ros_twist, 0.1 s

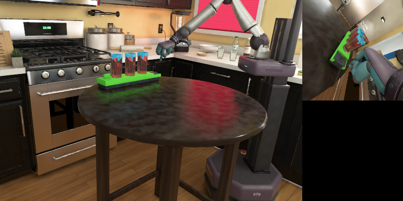R 682 -22 1031, 36 -3 -93, 71 66 26, 0, tips 21 44 80, 18 46 124, 6 43 75, -10 40 67, -22 39 60. Base. Camera 828 1597 1308, -6 -94 -33, -100 4 6

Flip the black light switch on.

twist: {linear: {x: 0.114, y: 0.099, z: -0.094}, angular: {x: 0.00, y: 0.00, z: 0.00}}
gripper: {position: 0.000}
thumb: {thumb_x: 0.000, thumb_y: 0.000, thumb_z: 0.000}
index: {index_x: 0.000, index_y: 0.000, index_z: 0.000}
middle: {middle_x: 0.000, middle_y: 0.000, middle_z: 0.000}
ring: {ring_x: 0.000, ring_y: 0.000, ring_z: 0.000}
little: {little_x: 0.000, little_y: 0.000, little_z: 0.000}
cmd_vel: {linear: {x: 0.000, y: 0.000}, angular: {z: 0.00}}
